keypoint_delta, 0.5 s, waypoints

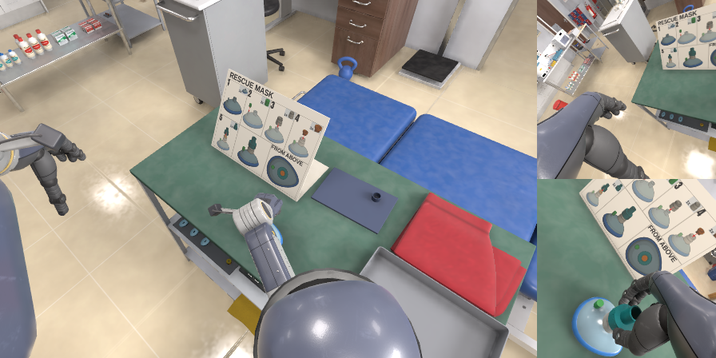R -55 791 464, 0 100 1, 19 -1 98, 29, tips 14 22 124, 24 66 124, 6 68 125, -10 43 56, -22 42 51. L -366 418 335, 0 100 0, 16 0 -99, 96, tips 15 12 123, 21 -106 124, 4 -106 125, -13 -107 122, -28 -104 102. Base. Camera 888, -4 79 61, 100 5 0

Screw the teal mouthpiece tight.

R501510498477500538523500462t504531490i498487496m499484494r500500500l501499501 L500500501 B500500500
